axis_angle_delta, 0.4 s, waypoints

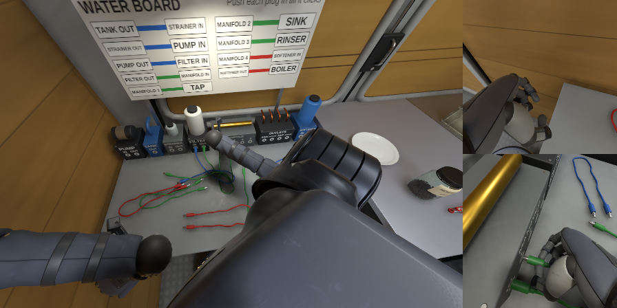R 445 -423 37, 45 -10 -89, -68 -68 -27, 2, tips 17 34 106, 18 57 108, 7 45 63, -10 43 56, -22 42 51. L 340 140 162, 50 0 -87, 0 -100 0, 14, tips 18 -26 106, 17 -67 107, 6 -44 75, -10 -40 66, -21 -39 60. Base. Head -49 54. Camera 97 -55 702, 38 -44 -81, -76 -65 0

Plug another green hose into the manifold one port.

right position: 0.1 0.0 0.0; gripper: 0.0; thumb: 0.2 1.4 -0.7; index: 0.3 -1.4 -0.8; middle: 0.0 0.0 0.0; ring: 0.0 -0.1 0.0; little: 0.1 -0.1 0.1
left position: 0.0 0.0 0.0; thumb: 0.0 0.0 0.0; index: 0.0 0.0 0.0; middle: 0.0 0.0 0.0; ring: 0.0 0.0 0.0; little: 0.0 0.0 0.0
base: 0.0 0.0 0.0
